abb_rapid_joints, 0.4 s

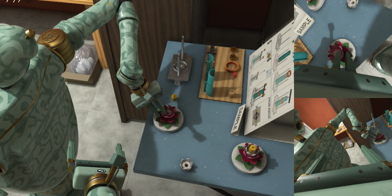R joints 62 26 -20 111 -91 115 -46, 344 -78 1223, -48 82 -31, 85 35 -40, 110. L joints 104 71 -124 140 -164 70 6, 409 264 919, 52 -9 -85, -76 -51 -41, 13. Torso joints 324. Camera 629 -407 1946, -22 56 -80, 96 29 -7
T_ROB_R: MoveAbsJ [61.6,25.6,-19.7,111.5,-90.5,114.9,-45.5], vmax, fine, tool0;
T_ROB_R: g_MoveTo 110.0;
T_ROB_L: MoveAbsJ [103.5,71.3,-123.9,140.5,-163.8,69.8,6.4], vmax, fine, tool0;
T_ROB_L: g_MoveTo 13.2;
Set_torso [324.0];

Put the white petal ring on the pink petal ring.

T_ROB_R: MoveAbsJ [61.6,25.6,-19.8,111.4,-90.5,115.0,-45.6], vmax, fine, tool0;
T_ROB_L: MoveAbsJ [105.5,66.2,-118.1,140.7,-158.3,75.7,12.8], vmax, fine, tool0;
